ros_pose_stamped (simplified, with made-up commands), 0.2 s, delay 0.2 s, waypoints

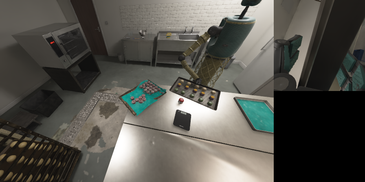R 694 -93 823, 98 -2 22, 22 -1 -98, 78. Base. Camera 1997 -192 1826, -53 -43 -73, -59 81 -5
pose: {position: {x: 0.6935, y: -0.0926, z: 0.8225}, orientation: {x: -0.438, y: 0.445, z: -0.561, w: 0.543}}
gripper: {position: 0.0778}
base: {forward: 0.0000, left: 0.0000, turn_left: 0.000}

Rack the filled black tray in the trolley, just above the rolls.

pose: {position: {x: 0.6935, y: -0.0926, z: 0.8245}, orientation: {x: -0.438, y: 0.444, z: -0.561, w: 0.544}}
gripper: {position: 0.0598}
base: {forward: -0.0002, left: 0.0000, turn_left: 0.000}
